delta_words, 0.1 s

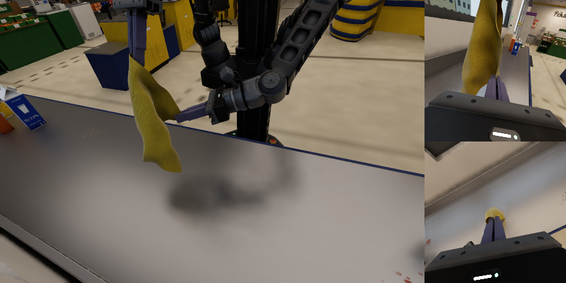R -186 144 451, -22 91 -36, -78 5 62, 2. L -124 315 463, -95 29 7, 9 4 100, 2. Camera 1329, -7 67 74, 100 10 0

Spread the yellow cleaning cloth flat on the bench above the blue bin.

R left 13 down 2 away 7 tipaway 2 ccw 9 tipleft 6 close 2 L right 12 up 6 near 5 tipnear 6 ccw 1 tipright 4 close 2
